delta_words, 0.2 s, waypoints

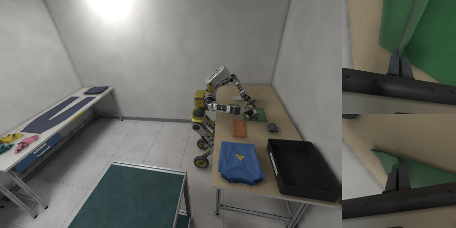R 794 1084 1422, 68 72 13, -73 65 20, 3. L 875 1085 1652, 62 75 -23, -73 65 20, 3. Base. Camera 1913, -7 54 84, 99 13 0

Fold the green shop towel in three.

R down 2 near 1 tipaway 0 close 1 L left 1 down 1 tipaway 0 close 1 B500500500
